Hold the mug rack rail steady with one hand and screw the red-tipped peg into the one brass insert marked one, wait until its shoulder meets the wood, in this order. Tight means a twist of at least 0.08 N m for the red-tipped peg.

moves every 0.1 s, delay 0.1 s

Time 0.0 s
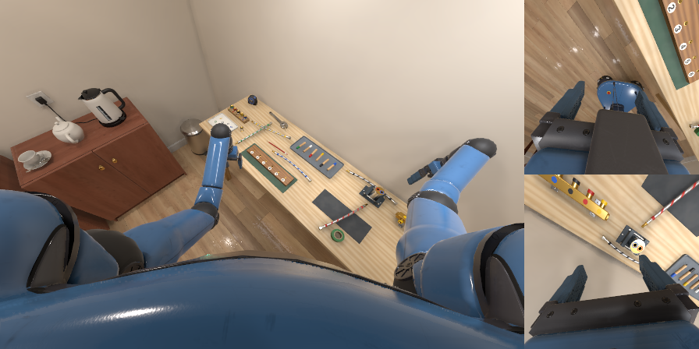C560 R680672338500600500400500508094e618614288 L465686370500600500600500493094e456642292

hold
B501501499
B503503498
B505505495
B508507492
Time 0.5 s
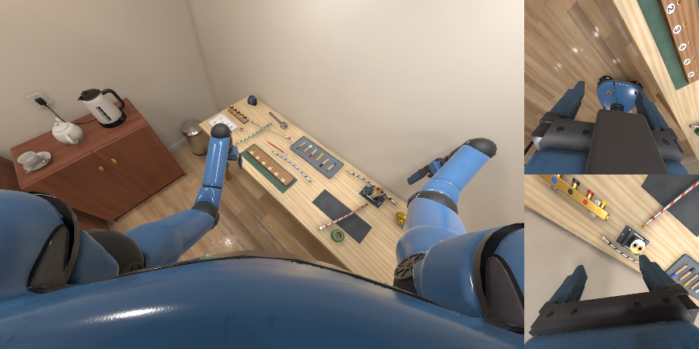C560 R680672338500600500400500508094e617614289 L465685371500600500600500492094e455642294

B511510490
B514513488
B516515486
B519517484
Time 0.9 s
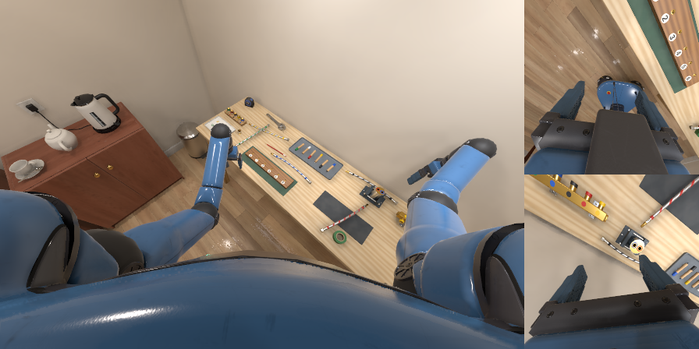C560 R674672341500600500400500507094e611613291 L459685373500600500600500493094e450642295

B521519481
B523521479
B525523478
B527525476
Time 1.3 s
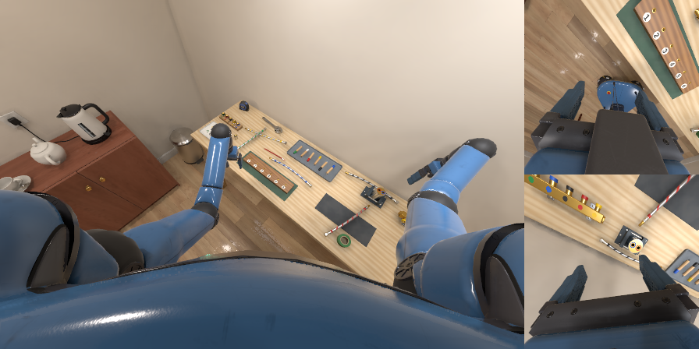C559 R676671340500600500400500509094e613612292 L462684376500600500600500491094e452641298

B529526474
B530527473
B532528471
R500500500 B533530470
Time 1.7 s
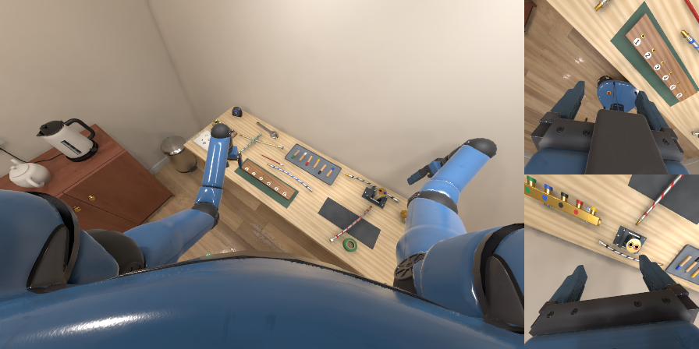C560 R677672340500600500400500509094e614613291 L463685375500600500600500492094e453642297

B534531470
B535531469
B535531469
B535532469
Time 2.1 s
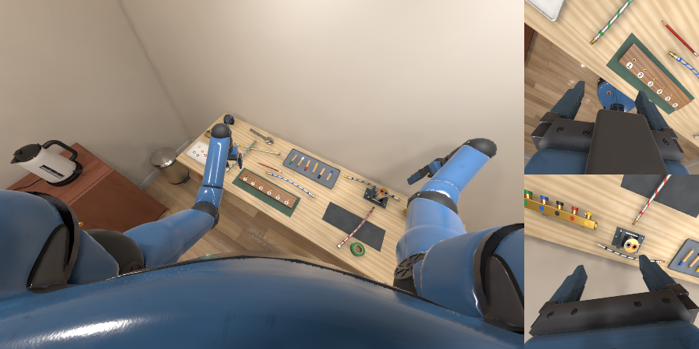C560 R676676340500600500401500510094e612617293 L462689379500600500599500490094e451646301

B536532468
B536532468
B535531469
B534531469
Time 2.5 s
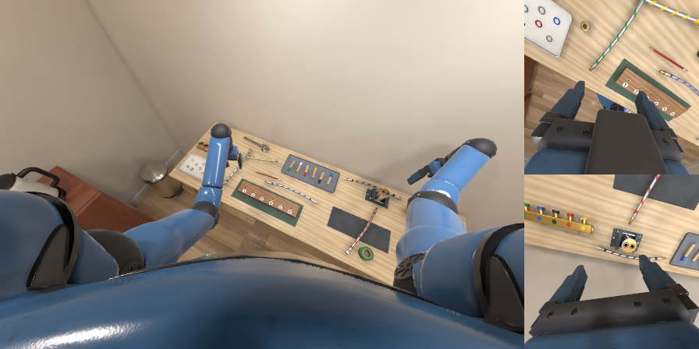C560 R676672338500600500400500510094e612613290 L462686375500600500600500491094e451642297

B534530470
B533530471
B532528472
B530527472
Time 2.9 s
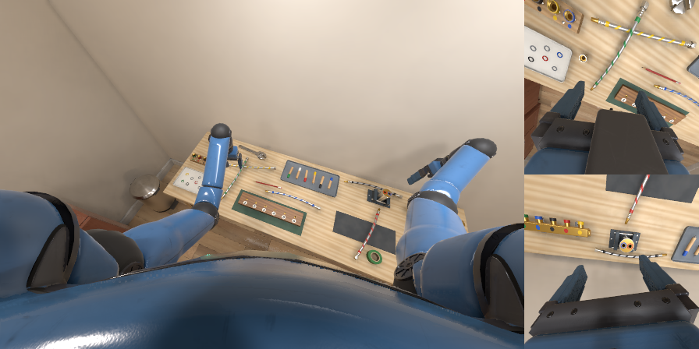C559 R675669338500600500401500510094e611610290 L461682376500600500599500490094e449639298

B529526474
B527525476
L500499499 B525523478
B522521480
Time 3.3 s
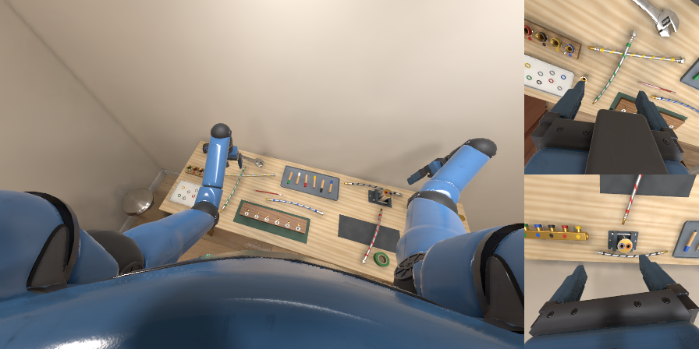C560 R676669342500600500400500508094e614610293 L462683376500600500600500492094e452639299

B520518482
B518516483
B516515485
B514513488
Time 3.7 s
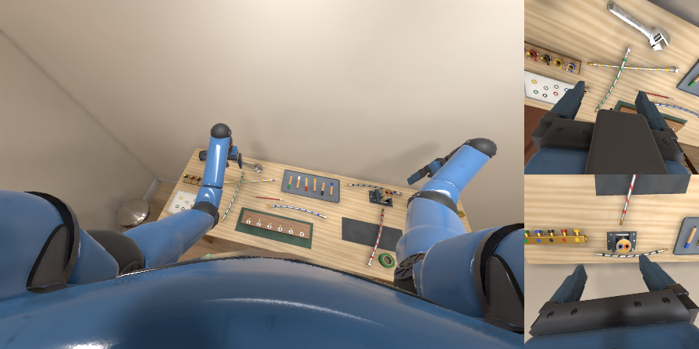C559 R676671341500600500400500507094e614612291 L461684372500600500600500493094e453641294

B511510491
B508507493
B505505495
hold
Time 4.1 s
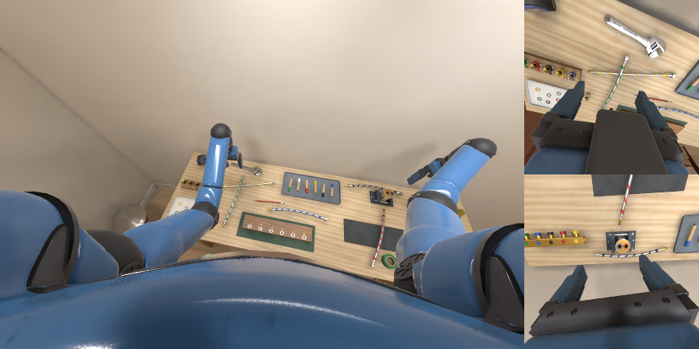C560 R674674340500600500400500507094e612615290 L459688370500600500600500494094e451644292

hold
hold
hold
hold
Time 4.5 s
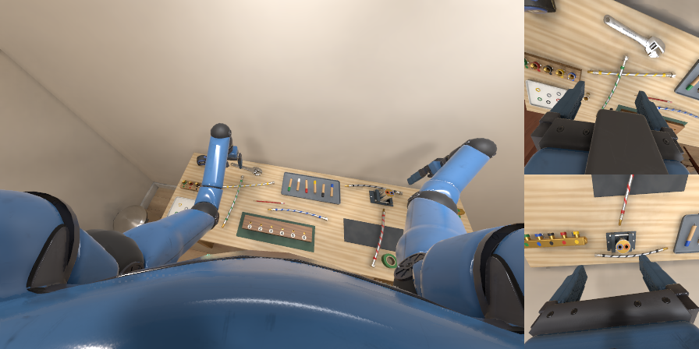C560 R674674340500600500400500506094e612615290 L459687370500600500600500494094e451644292

hold
R486504504500500500492
R472510506500500500481
R461515509
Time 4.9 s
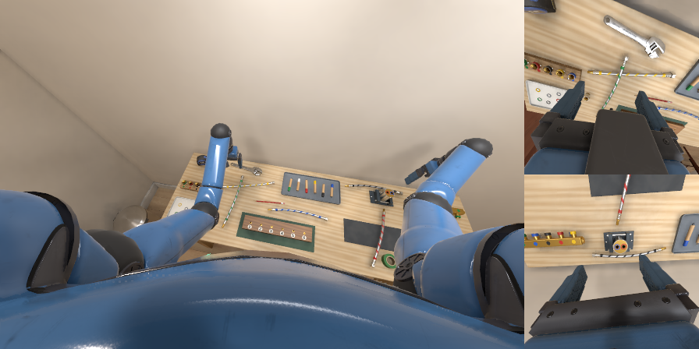C560 R668676342500600500400500506094e608620289 L459687370500600500600500494094e451644292

R455516510500500500469
R452517511
R452518512500499500482
R452518512
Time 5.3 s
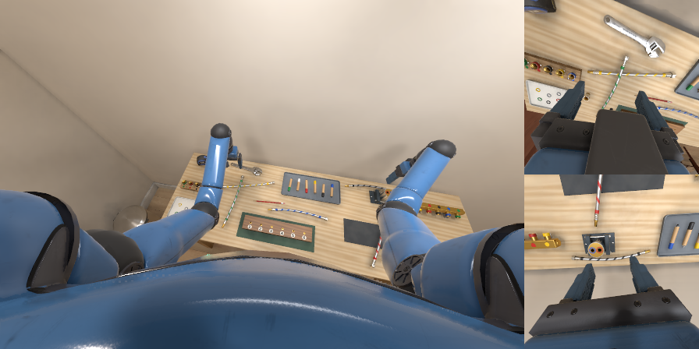C560 R648684347500600500400500506052e594632288 L459687370500600500600500494094e451644292

R452519511500500501492
R452519511500500501500
R452519512
R452519512500499500500
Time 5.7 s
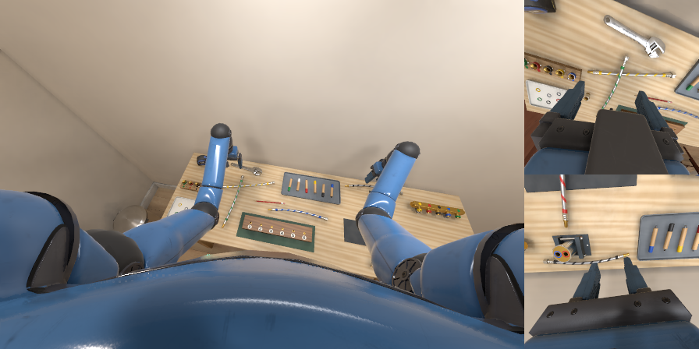C560 R626692352500600500400500505044e582639286 L459687370500600500600500494094e451644292

R452519511
R453519511
R453520512
R453521512
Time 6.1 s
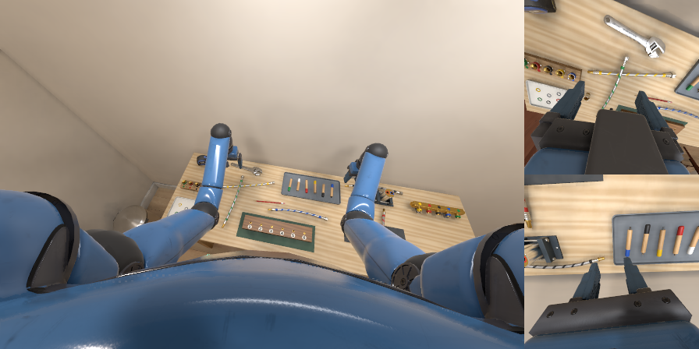C560 R605701357500600500400500505044e572643284 L459687370500600500600500494094e451644292

R453520511
R453520511500499500500
R453521511
R454522512
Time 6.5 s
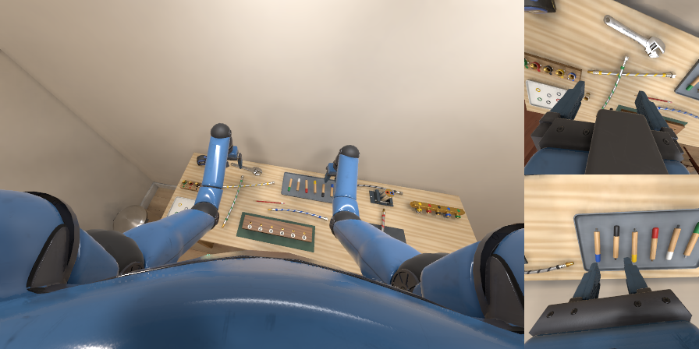C560 R584711362501600499400501504044e565644285 L459687370500600500600500494094e451644292

R455521511
R461518509
R470515507
R479510505
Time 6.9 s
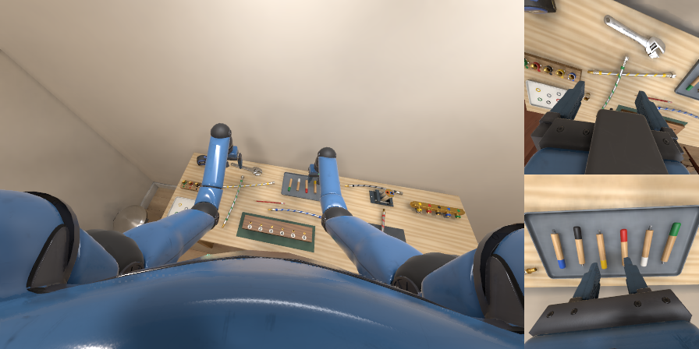C560 R567719366501600499400501504044e559642289 L459687370500600500600500494094e451644292

R486506503
R491504502
R495503501
R497501501
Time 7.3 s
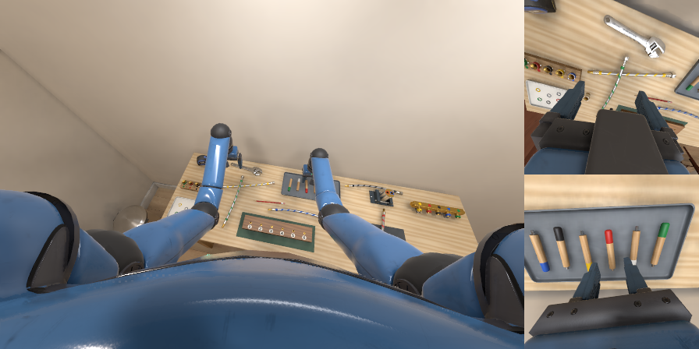C560 R563721367500600499400500504044e557641291 L459687370500600500600500494094e451644292

R498501501
hold
hold
R500499500
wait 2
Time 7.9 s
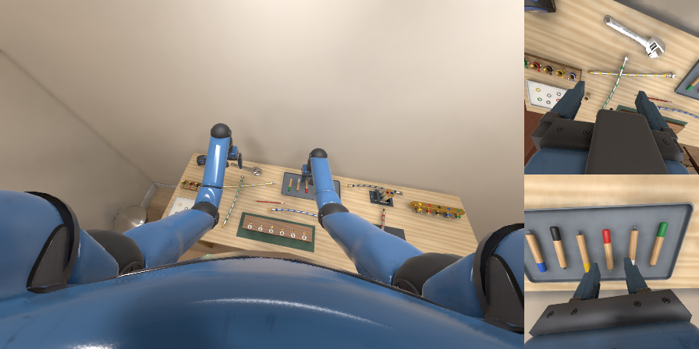C560 R562722367500600500400500504044e557641291 L459687370500600500600500494094e451644292

hold
R501507500501503500491
R503513500501506500500
R503514500500505500500
R501514500500503500500
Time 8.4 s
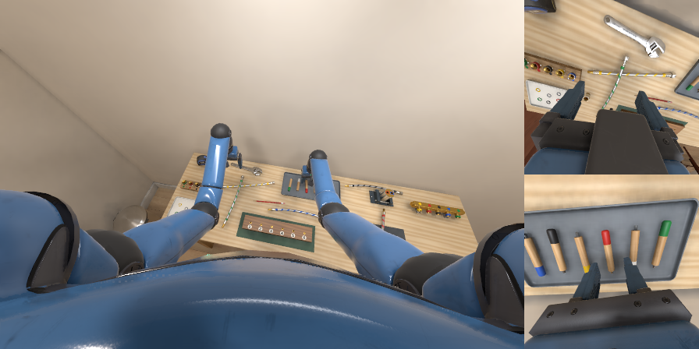C560 R563725368500600500400500509042e558640293 L459687370500600500600500494094e451644292

R500513500500501500493
R500511500
hold
hold
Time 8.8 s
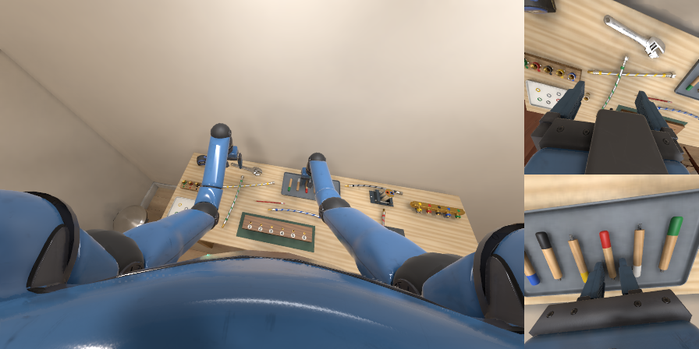C560 R563731367500600500401500511028e558638295 L459687370500600500600500494094e451644292

hold
R500500499500500500479
hold
hold
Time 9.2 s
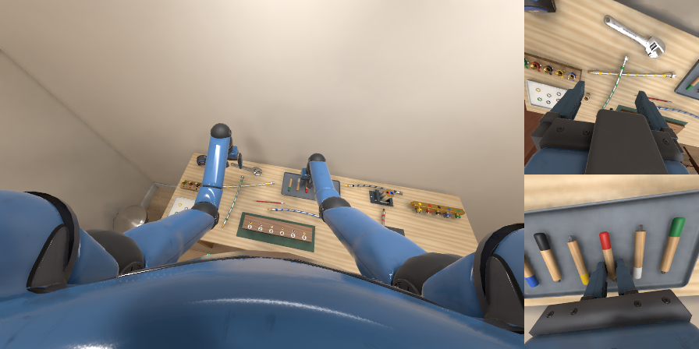C560 R563731368500600500401500511013e558638295 L459687370500600500600500494094e451644292

hold
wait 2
R500491499500501500500 L504502496500500499493
R500482498500502501500 L508504492500500498485
R497479497500504502500 L510505490500500497500
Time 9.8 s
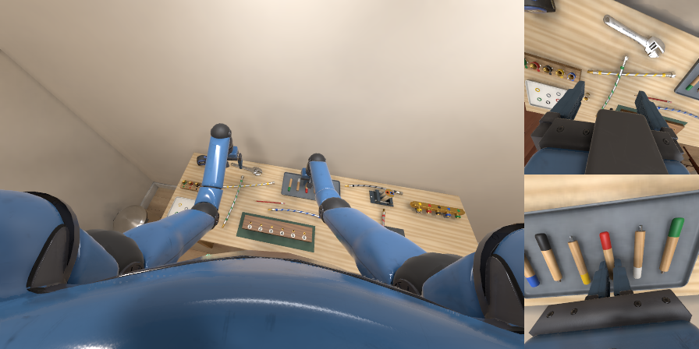C560 R563728367500600500401500512013e558640292 L460688369501600500600499494094e451645290

R494479496500508504500 L511504490500500494475
R491480495500512506500 L513504489499500492500
R488482494499514508500 L514505488499500491490
R486484493499515508500 L515504488500500491500
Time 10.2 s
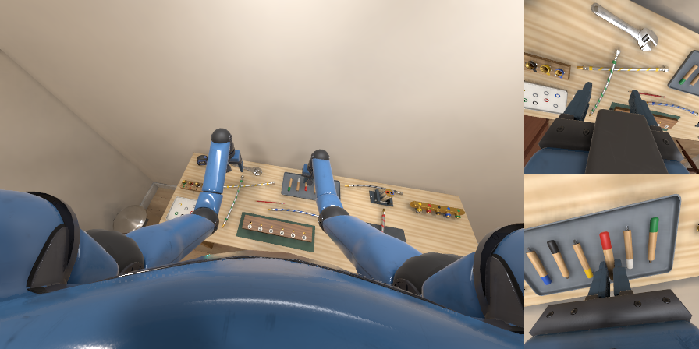C560 R560719366493600501404493526013e558644287 L465690364510599499599490494062e450647286

R484486492498516508500 L514503487499500491490
R482487491498516509500 L514502486499500490500
R482488490498515509500 L515501486499500490490
R481490489497515509500 L515501486500500491500
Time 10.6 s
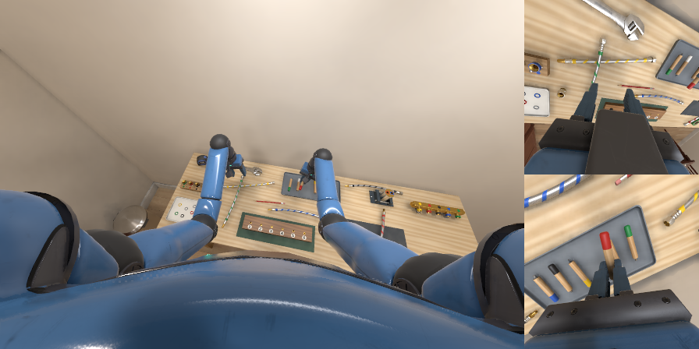C560 R553713362480598502414482548013e557646281 L472692359525597498597475494042e449649281

R480492489496515509500 L514500485500500491497
R480494489496515509500 L514499485499500490500
R480494489496515509500 L514498485499500490500
R479495489495515508500 L513497485499500491500
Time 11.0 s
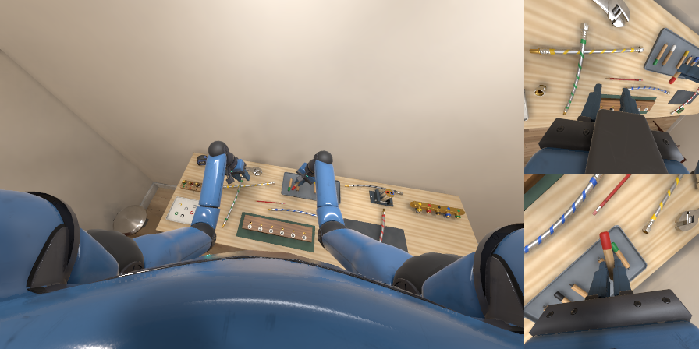C560 R544710357468595502431475568013e556649275 L478692352538592498592462494036e449651274

R479496489495514508500 L513497486499500491500
R479497488494514509500 L514497486499500490500
R479497489494514509500 L515498486500500490500
R479497489494514509500 L516499487500500491500
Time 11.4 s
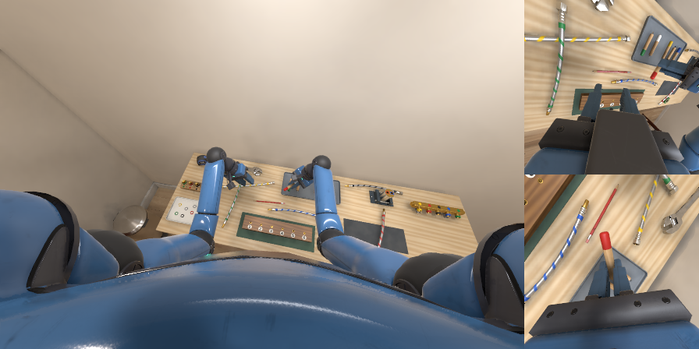C560 R534708352457590503451474583013e555651270 L485690346551586497586449495036e448653268

R480498489493514509500 L516499488499500491500
R480499488492513509500 L515501489499500491500
R479499489492513509500 L514502492499500492500
R479499489492513509500 L512502494499500493500
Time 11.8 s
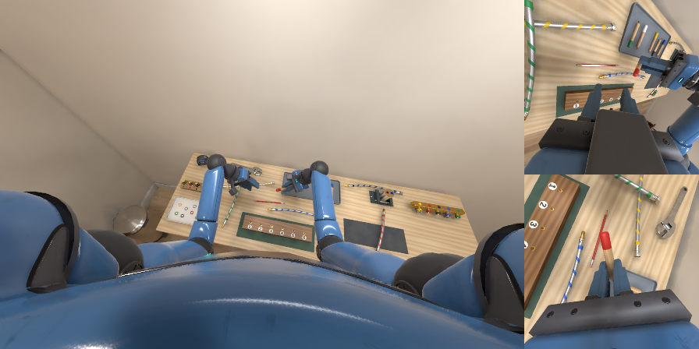C560 R525707347446584503473479594013e555652265 L492691341562578496578438496036e448654264

R479499488492513509500 L510502496500500494500
R480500488491512509500 L508502497500500496500
R481500489491511509500 L507502498500500497500
R483500491492510508500 L505502499500500497500
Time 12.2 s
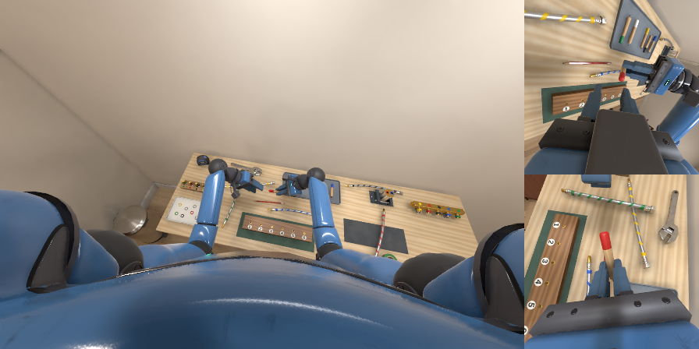C560 R516707342435576504494490599013e554653260 L496691339568573496573432496036e448654262

R486500492494508506500 L504502500
R491500495496506504500 L503501500500500498500
R494500497497504503500 L502501499
R497500498
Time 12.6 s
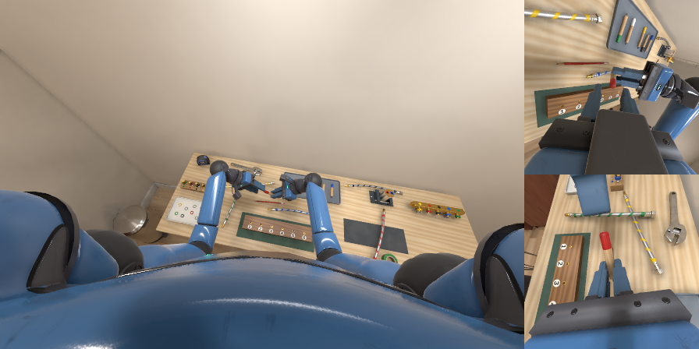C560 R511707339430571505506499600013e554654257 L497692339570571496571430496036e448654262

hold
hold
hold
L509508499
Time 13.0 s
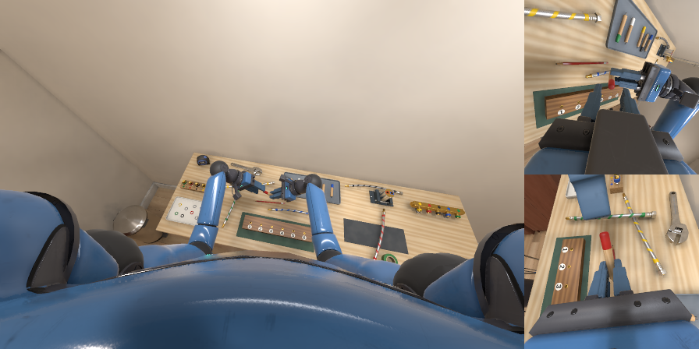C560 R510707339429571505507499600013e554654257 L498693339570571496571430496036e448654262

L517516499
L518517499
L516515499500500499490
L512512499
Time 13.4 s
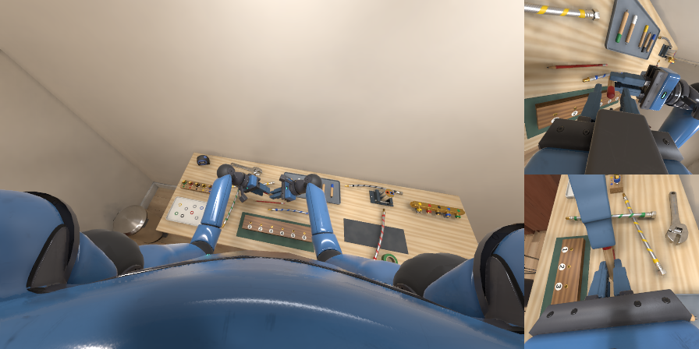C560 R510707339429571505506499600013e554654257 L505700339571571495570429496036e449654263

L508508499
L504504500
hold
hold
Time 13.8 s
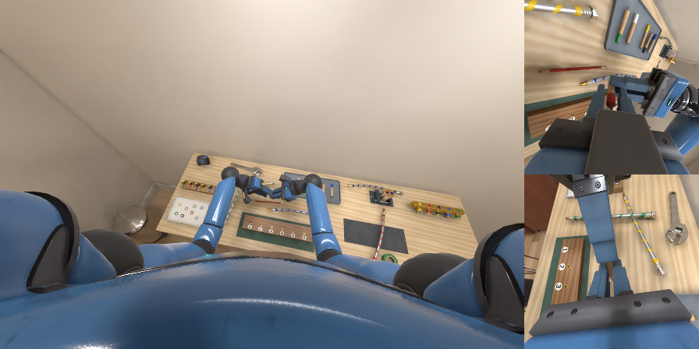C560 R510707339429571505506499600013e554654257 L507702339571570496570429496026e449654263

L500499500500500500481
hold
hold
hold
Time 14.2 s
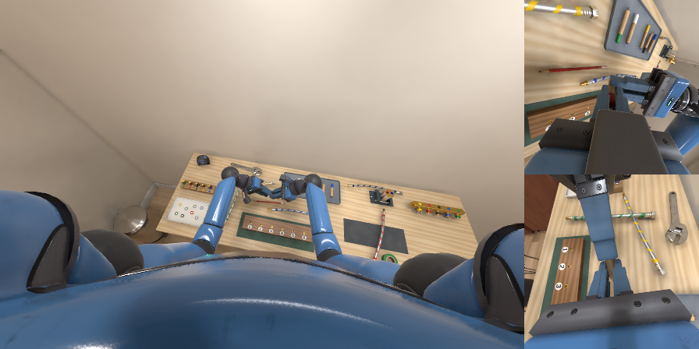C560 R510707339429571505506499600013e554654257 L507702339571571496570429496013e449654263

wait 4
L501499499
hold
hold
hold
R499500500500500500527
L500499500
hold
hold
hold
